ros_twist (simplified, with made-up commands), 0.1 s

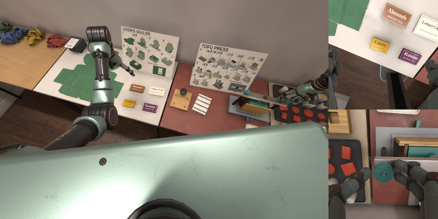R 354 -740 207, 0 0 -100, 32 95 0, 35, tips 0 -27 146, 12 25 147, -12 25 147. L 590 192 266, 0 0 -100, 0 -100 0, 126, tips 0 75 145, 12 -74 147, -12 -74 147. Base. Camera 113 -9 832, 39 -4 -92, -11 -99 0

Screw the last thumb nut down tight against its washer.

right_twist: {linear: {x: -0.002, y: -0.003, z: -0.004}, angular: {x: 0.00, y: 0.00, z: 0.00}}
right_gripper: {position: 0.035}
right_thumb: {thumb_x: 0.000, thumb_y: 0.000, thumb_z: 0.000}
right_index: {index_x: 0.000, index_y: 0.000, index_z: 0.000}
right_middle: {middle_x: 0.000, middle_y: 0.000, middle_z: 0.000}
left_twist: {linear: {x: 0.000, y: 0.000, z: 0.000}, angular: {x: 0.00, y: 0.00, z: 0.00}}
left_gripper: {position: 0.126}
left_thumb: {thumb_x: 0.000, thumb_y: 0.000, thumb_z: 0.000}
left_index: {index_x: 0.000, index_y: 0.000, index_z: 0.000}
left_middle: {middle_x: 0.000, middle_y: 0.000, middle_z: 0.000}
cmd_vel: {linear: {x: 0.000, y: 0.000}, angular: {z: 0.00}}
